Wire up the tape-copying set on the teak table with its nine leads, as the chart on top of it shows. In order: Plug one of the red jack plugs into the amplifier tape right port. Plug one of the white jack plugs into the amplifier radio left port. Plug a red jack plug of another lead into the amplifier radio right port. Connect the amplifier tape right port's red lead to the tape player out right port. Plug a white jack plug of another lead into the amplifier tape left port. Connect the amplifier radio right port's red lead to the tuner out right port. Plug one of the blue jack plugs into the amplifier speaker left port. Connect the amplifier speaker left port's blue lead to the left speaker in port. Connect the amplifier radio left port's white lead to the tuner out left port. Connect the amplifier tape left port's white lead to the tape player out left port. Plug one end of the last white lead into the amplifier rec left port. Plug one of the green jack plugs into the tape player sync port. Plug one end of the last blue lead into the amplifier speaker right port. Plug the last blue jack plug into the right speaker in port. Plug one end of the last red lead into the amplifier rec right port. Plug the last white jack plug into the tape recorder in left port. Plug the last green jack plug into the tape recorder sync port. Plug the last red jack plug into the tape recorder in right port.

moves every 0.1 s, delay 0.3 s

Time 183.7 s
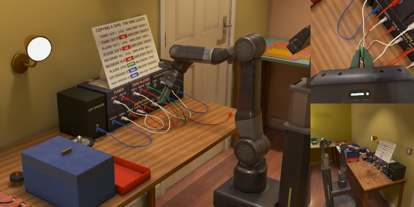C521 R503695782453586482465500594011e590619725

R504491538500519500500
R504495537500519500500
R504497537501520500500
R503499536501520500500
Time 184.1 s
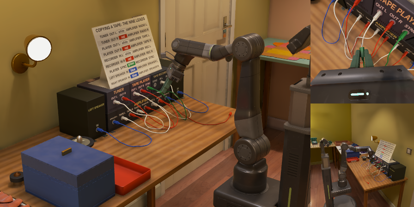C521 R505690799450586496492500600011e588619728

R503502536501519500500
R502505535500519500500
R500508534500519500500
R498511532501519500500
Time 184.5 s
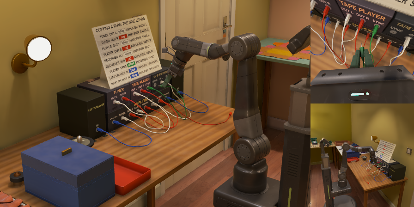C521 R506688813450586509518500598011e585620732

R496513529501518500500
R494512521501514500500
R493510513501510500500
R496505506
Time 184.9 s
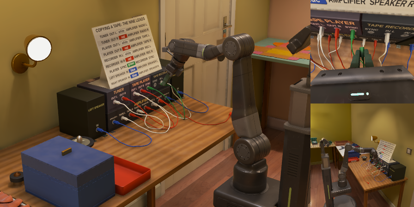C521 R506691828455587522544500590011e580621739

R499501501
hold
hold
hold
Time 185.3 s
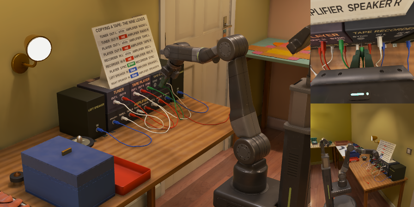C521 R504696837460586531561500580011e576623743

hold
hold
R501499498
hold
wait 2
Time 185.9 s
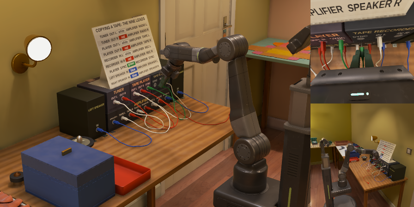C521 R504696837460586531560500580011e576623743

R495499503500500501500
R491500507501500502500
R490501508501500502500
R491499506
R491499507501500501500
